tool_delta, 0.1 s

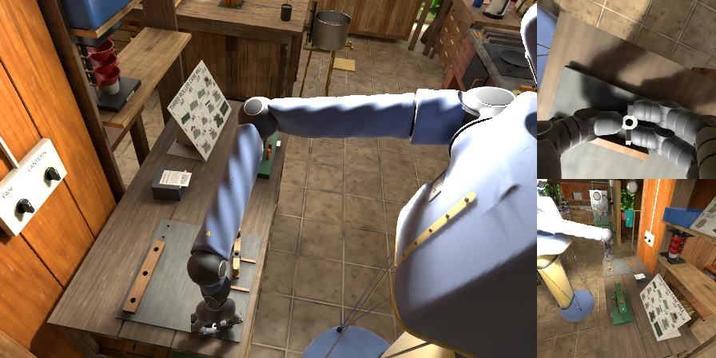R -84 1103 399, -3 100 -1, -99 -4 -17, 7, tips 0 -16 158, 15 14 160, -15 14 160. Base. Camera 1116, 5 73 69, 100 -7 0

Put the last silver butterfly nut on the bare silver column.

R496500477500500498493t500504498i500497499m500496499 B500500500
